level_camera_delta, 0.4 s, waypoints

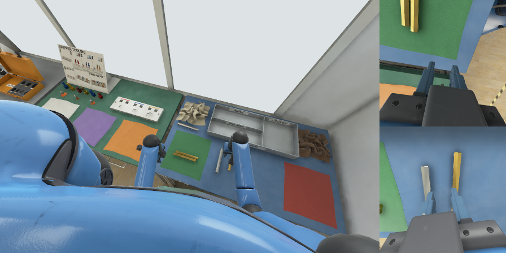R 234 835 296, -1 100 0, 99 1 -13, 32. L -175 828 275, 0 100 0, -32 0 -95, 32. Base. Camera 896, 0 86 51, 100 0 0

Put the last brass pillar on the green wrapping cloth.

R531512497500519499500 L500500500500500500500 B500500500
